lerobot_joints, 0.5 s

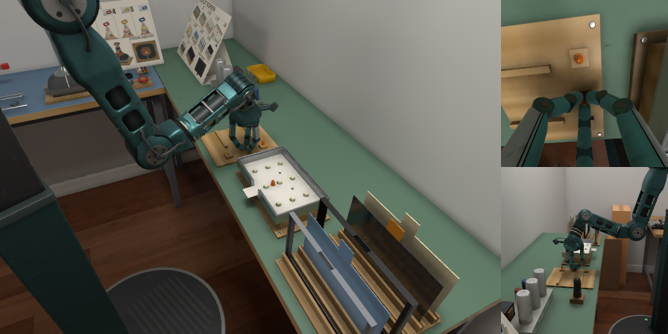R joints 9 8 105 26 -82 142, 474 -15 28, 0 1 -100, -84 -54 -1, 7, tips 0 -12 153, 10 6 154, -10 6 154. Torso joints 674. Base. Camera -116 -620 643, 54 54 -64, 70 -71 -1
{"j1.pos": 9.3, "j2.pos": 8.2, "j3.pos": 104.8, "j4.pos": 25.9, "j5.pos": -81.6, "j6.pos": 141.8, "grip.pos": 5, "thumb_x.pos": 0.0, "thumb_y.pos": -11.6, "thumb_z.pos": 153.4, "index_x.pos": 10.1, "index_y.pos": 5.8, "index_z.pos": 154.2, "middle_x.pos": -10.3, "middle_y.pos": 5.9, "middle_z.pos": 153.9, "t1.pos": 674.4, "forward.pos": 0.0, "left.pos": 0.0, "turn_left.pos": 0.0}

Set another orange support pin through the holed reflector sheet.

{"j1.pos": 14.1, "j2.pos": 10.1, "j3.pos": 111.0, "j4.pos": 27.3, "j5.pos": -90.1, "j6.pos": 143.0, "grip.pos": 10, "thumb_x.pos": 0.0, "thumb_y.pos": 8.8, "thumb_z.pos": 139.5, "index_x.pos": -16.8, "index_y.pos": -9.7, "index_z.pos": 132.1, "middle_x.pos": 16.4, "middle_y.pos": -9.5, "middle_z.pos": 132.8, "t1.pos": 674.4, "forward.pos": 0.0, "left.pos": 0.0, "turn_left.pos": 0.0}
